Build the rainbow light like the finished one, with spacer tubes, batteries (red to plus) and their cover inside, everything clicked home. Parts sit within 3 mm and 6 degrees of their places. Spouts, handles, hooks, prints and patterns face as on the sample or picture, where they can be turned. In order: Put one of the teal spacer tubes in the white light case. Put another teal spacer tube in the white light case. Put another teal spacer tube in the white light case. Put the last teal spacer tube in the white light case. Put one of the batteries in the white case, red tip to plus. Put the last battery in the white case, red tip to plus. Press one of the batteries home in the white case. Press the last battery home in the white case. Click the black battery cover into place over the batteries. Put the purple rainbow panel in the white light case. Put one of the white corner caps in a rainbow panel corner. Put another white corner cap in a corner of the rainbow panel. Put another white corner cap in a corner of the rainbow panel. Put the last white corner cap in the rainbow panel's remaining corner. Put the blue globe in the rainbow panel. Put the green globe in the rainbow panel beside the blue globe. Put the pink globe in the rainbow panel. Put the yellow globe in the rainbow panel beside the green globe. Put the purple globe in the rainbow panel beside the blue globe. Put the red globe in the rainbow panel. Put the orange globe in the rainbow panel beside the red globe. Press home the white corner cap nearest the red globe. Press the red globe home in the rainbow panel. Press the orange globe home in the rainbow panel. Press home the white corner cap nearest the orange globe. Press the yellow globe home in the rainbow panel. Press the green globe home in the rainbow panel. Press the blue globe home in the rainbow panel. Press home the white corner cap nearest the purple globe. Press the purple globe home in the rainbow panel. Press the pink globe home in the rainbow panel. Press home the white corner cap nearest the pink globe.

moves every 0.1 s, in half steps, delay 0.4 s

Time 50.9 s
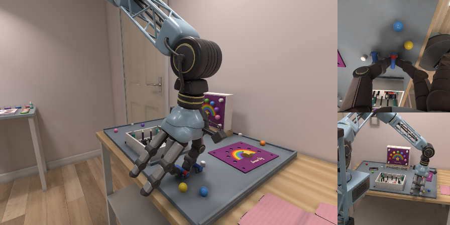C512 R509559348491598515419501441009t500481676i530621660m500514678r470620661e442420392

R500478500
R500464500i500498501r500498501e489480506
R494454507e481472512
R487452522i500496502e473468521
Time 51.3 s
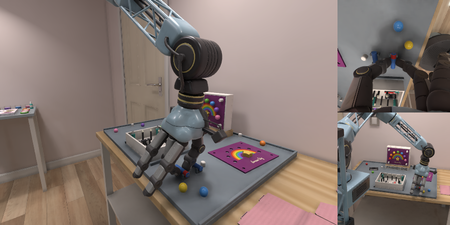C512 R509558348491598515419501441009t500482676i530617664m500514678r470613666e442419392

R475458540500500502500i500495503
R462468561
R452476582497498503500
R442482596497498503500e435476564
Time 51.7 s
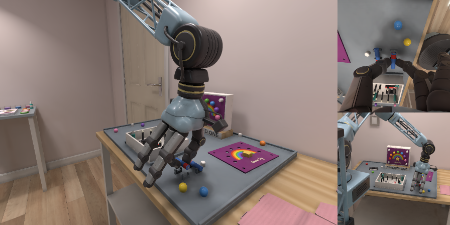C512 R508551349491598515419501441009t500482676i530615665m500514678r470611668e438414394

R442488600497498505500e430482567
R440496598497500505500e434488561
R448500591497500503500e440490550
R452506578497500503500e450494540
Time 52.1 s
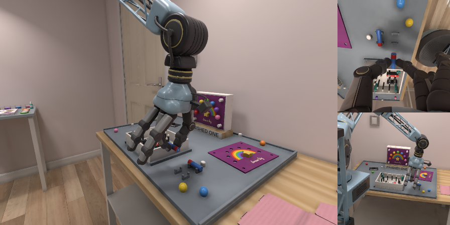C512 R500544363489598514419500441009t500482676i530610667m500514678r470611668e427407404

R464510562e465500531
R472514543499498504500e476506524
R484514527
R491512512
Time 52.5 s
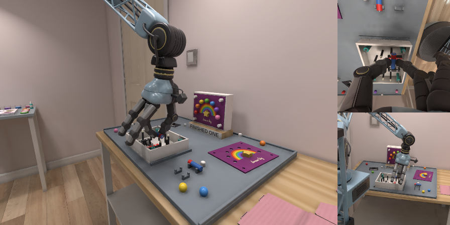C512 R489544382487599511419496441009t500482676i530610668m500514678r470611668e415405415

R497506505
hold
R500500500
hold
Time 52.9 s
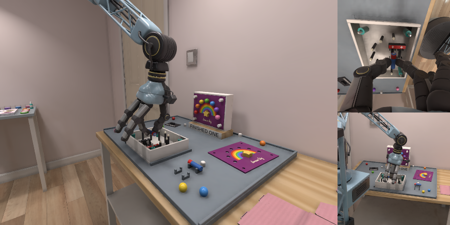C512 R483546390485598510420494440009t500482676i530610668m500514678r470611668e411406419

hold
hold
R500506502500502500500
R499512504
R500520502500502500500
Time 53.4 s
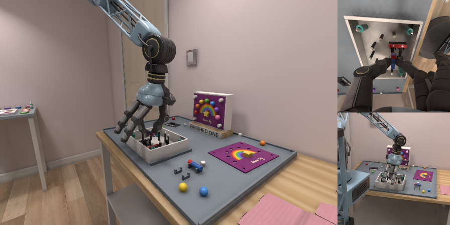C512 R483547390485598511420494440009t500482676i530610668m500514678r470611668e411406419

R500526502
R498528500
R498528500
R500522498
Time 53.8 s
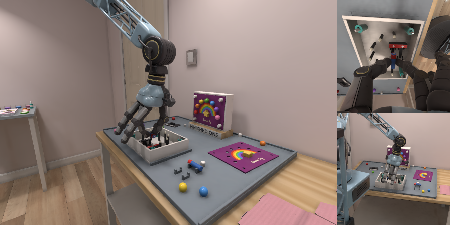C512 R483549391485598511419494441009t500482676i530610668m500514678r470611668e412407419

R502516498
R502510500
R500506502
hold
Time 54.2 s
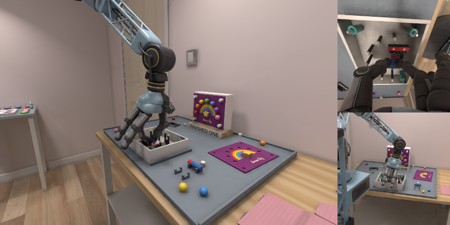C512 R483555391485598511419494441009t500482676i530610668m500514678r470611668e414411419

hold
Rt500503499m500496499
Rt500501500m500499500
Rt500499500m500501500
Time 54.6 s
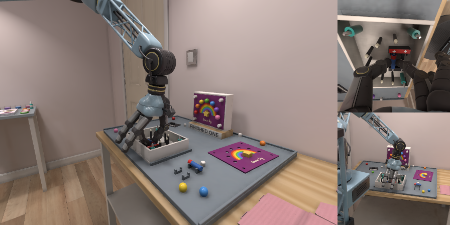C512 R483556391485598511419494441009t500482676i530610668m500514678r470611668e415412419

hold
Rt500499500m500501500
Rt500498500m500501500
Rt500496500m500503500
Rt500494500i500505497m500507500r500505497
Rt500496500i500509494r500509494
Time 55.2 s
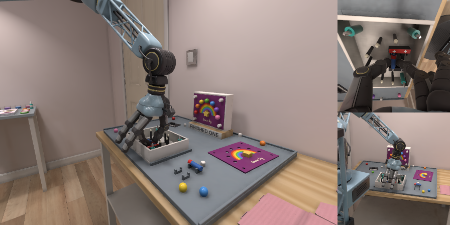C512 R483556391485598511419494441012t500480676i530610668m500516679r470611668e415412419

Ri500511492r500510492
Ri500508493r500507494
Ri500505495r500505495
Ri500503497r500504497
R500492500i500503498e495498503
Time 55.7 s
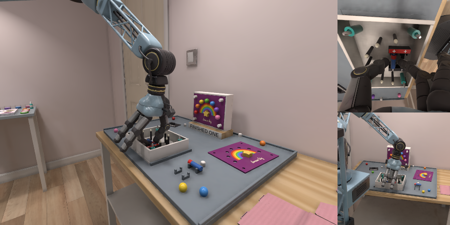C512 R483556391485598511419494441023t500475676i530618662m500522679r470619662e415412419

R500482498e491492502
R500464498500498500500e488480499
R506450493500494500500e487470495
R516450485498480498500
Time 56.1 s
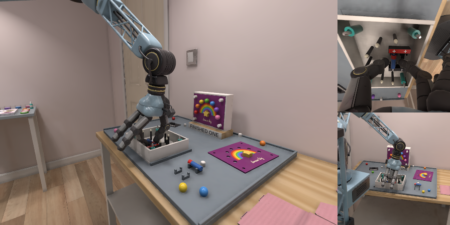C512 R483556391485598511419494441024t500475676i530624657m500523679r470625657e414412419

R526464473497466497500
R539476463497452497500
R548484457497444495500
R551490452497438493500e527504479
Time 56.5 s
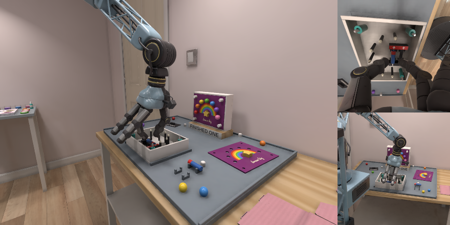C512 R484548390485598510421495439024t500475676i530625657m500523679r470625657e412408419

R551496452497436493500
R552502450497434493500
R552506448500434492500
R552508448500434492500
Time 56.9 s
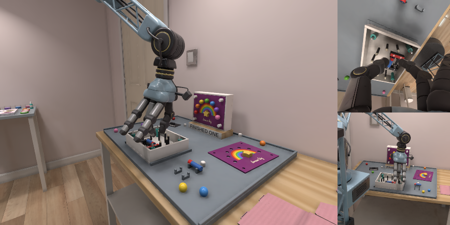C512 R493544381487599502452496413024t500475676i530625657m500523679r470625657e417406414

R550510449500434492500e535498461
R549514451502436492500e536498457
R547516451504438493500e539496451
R545518454504444493500
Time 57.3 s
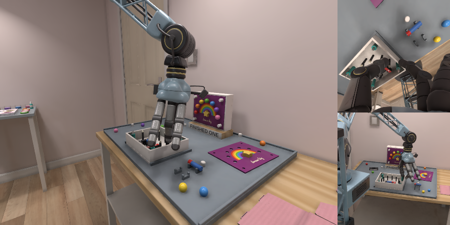C512 R503544372491600497491496401024t500475676i530625657m500523679r470625657e422406409

R539518461503452495500
R529518471503462497500
R521518478501472496500
R513514486501484496500
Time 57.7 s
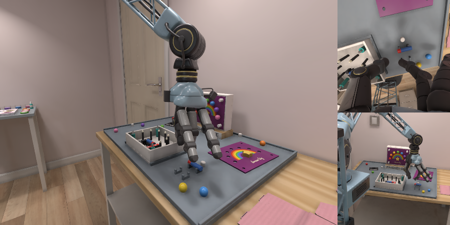C512 R513547362498600496535497406024t500475676i530625657m500523679r470625657e430406400

R503512495500492498500
R500506498
hold
hold
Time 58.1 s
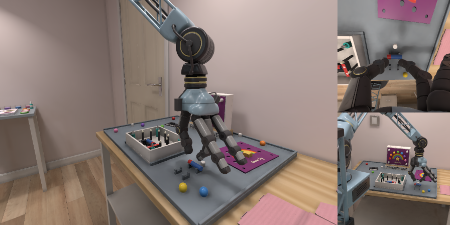C512 R519552356501600497558497419024t500475676i530625657m500523679r470625657e438407390

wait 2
Rt500498499m500502499
Rt500494499m500506499
Rt500491500m500509500
Rt500489500m500511500
Rt500488500m500511500
